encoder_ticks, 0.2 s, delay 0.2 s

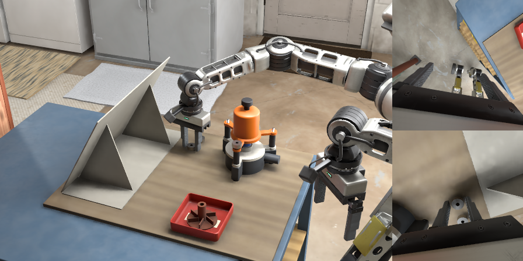R joints 100 50 -115 59 -75 79 -32, 539 -428 30, 0 0 -100, 62 -78 0, 37. L joints 128 44 -108 95 118 -97 49, 434 212 233, 0 0 -100, 0 -100 0, 110. Torso joints 349. Base. Camera 949 947 963, -25 -81 -52, -95 30 -1
3186,2615,740,2715,1192,2944,1679,37,3507,2548,817,3134,3385,946,2604,110,349,0,0,2048

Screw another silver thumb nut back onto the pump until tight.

3185,2616,740,2715,1192,2942,1679,0,3507,2548,817,3134,3385,946,2604,110,349,0,0,2048
